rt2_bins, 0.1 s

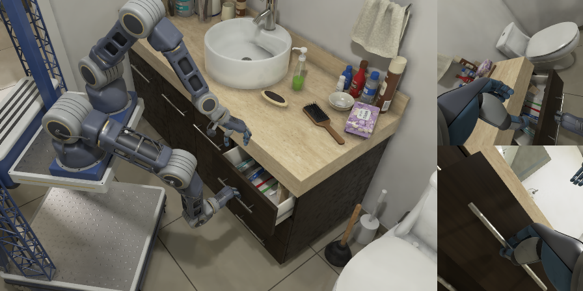R 697 47 63, 54 54 -64, 45 45 77, 0, tips 14 35 103, 17 41 105, 5 36 102, -11 39 102. L 694 33 374, 0 0 -100, -97 -26 0, 51, tips 12 -7 105, 18 -71 106, 3 -71 105, -10 -72 102. Camera 775 -930 1325, -10 70 -71, 99 15 0

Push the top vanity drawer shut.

0 140 139 128 128 128 128 255 128 128 128 128 128 128 128 128 128 128 128 128 128 128 128 128 128 128 93 128 128 128 128 128 128 128 128 128 128 128 128
